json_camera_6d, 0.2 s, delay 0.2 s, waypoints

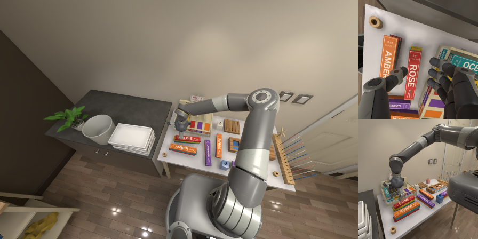R 10 100 957, -5 54 84, 0 -84 54, 52, tips 0 -39 176, 30 36 178, 0 36 178, -30 36 178. Base. Camera 950, 0 -61 -79
{"arm": {"position": [0.010, 0.100, 0.957], "rotation": [-0.999, -0.022, -0.043, -0.005, -0.842, 0.540], "gripper": 0.052, "thumb": [0.000, -0.039, 0.176], "index": [0.030, 0.036, 0.178], "middle": [0.000, 0.036, 0.178], "ring": [-0.030, 0.036, 0.178]}, "base": [0.000, 0.000, 0.000]}

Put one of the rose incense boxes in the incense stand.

{"arm": {"position": [0.007, 0.111, 0.954], "rotation": [-0.994, -0.105, 0.021, 0.100, -0.833, 0.544], "gripper": 0.052, "thumb": [0.000, -0.039, 0.176], "index": [0.030, 0.036, 0.178], "middle": [0.000, 0.037, 0.178], "ring": [-0.030, 0.037, 0.178]}, "base": [0.000, 0.000, 0.000]}
